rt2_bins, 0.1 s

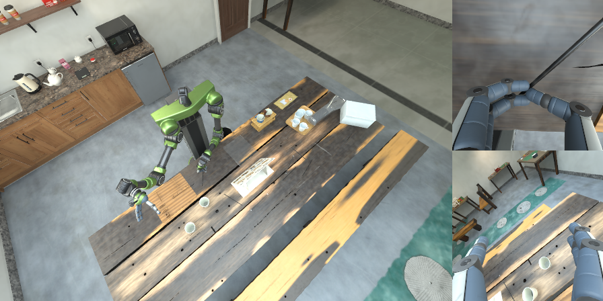R 578 -657 674, 84 -20 -51, -42 -83 -37, 126, tips 0 -75 146, 12 74 147, -12 74 147. L 288 -175 51, 0 0 -100, -4 -100 0, 0, tips 0 6 128, 12 -6 131, -12 -2 129. Base. Camera 1057 -338 1850, -39 24 -89, 62 78 -6

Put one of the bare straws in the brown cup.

0 128 128 128 128 128 128 0 128 128 128 128 128 128 128 128 128 128 128 129 128 128 128 255 128 129 129 128 128 129 128 128 128 128 128 128
